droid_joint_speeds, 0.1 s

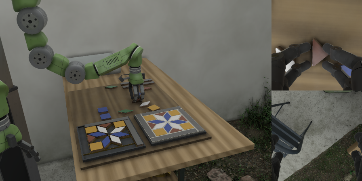R joints 11 -29 89 57 108 162 7, 446 -267 137, 0 0 -100, 0 100 0, 126, tips 18 -74 147, 18 74 147, -18 74 147, -18 -74 147. L joints 39 2 42 67 124 143 44, 431 478 36, 0 0 -100, -76 65 0, 19, tips 18 17 146, 18 -18 147, -18 -18 146, -18 18 147. Torso joints 742. Base. Camera 1056 -575 630, -47 78 -41, 87 49 -5

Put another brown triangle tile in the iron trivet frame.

[0.00, 0.00, 0.00, 0.00, 0.00, 0.00, 0.00, 0.00, 0.000, 0.000, 0.000, 0.000, 0.000, 0.000, 0.000, 0.000, 0.000, 0.000, 0.000, 0.000, 0.00, 0.00, -0.01, 0.00, 0.01, -0.01, 0.01, 0.84, 0.000, 0.000, 0.000, 0.000, 0.000, 0.000, 0.000, 0.000, 0.000, 0.000, 0.000, 0.000, 0.000, 0.000, 0.000, 0.00]
